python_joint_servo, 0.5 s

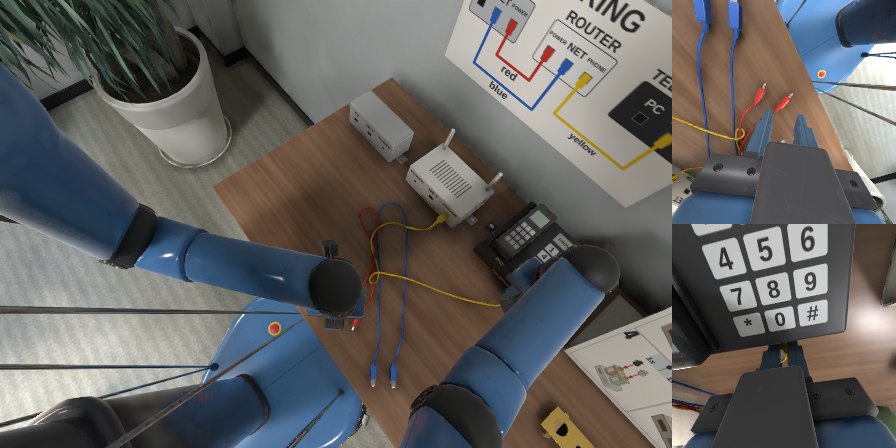R joints -3 23 62 0 -86 2, 570 -190 42, 0 0 -100, 1 -100 0, 14. L joints -51 -13 112 0 -98 -80, 254 5 68, 0 0 -100, -76 65 -1, 33. Torso joints 760. Base. Camera 199 -70 754, 22 30 -93, 81 -59 0
right.servo_j([-0.052, 0.406, 1.091, 0.001, -1.500, 0.040])
right.gripper.move(0.014)
left.servo_j([-0.882, -0.235, 1.948, 0.000, -1.707, -1.391])
left.gripper.move(0.033)
torso.move(0.760)
base.move(0.000, 0.000, 0.000)

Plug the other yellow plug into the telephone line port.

right.servo_j([-0.051, 0.404, 1.096, 0.003, -1.501, 0.038])
right.gripper.move(0.036)
left.servo_j([-0.882, -0.233, 1.946, 0.001, -1.707, -1.391])
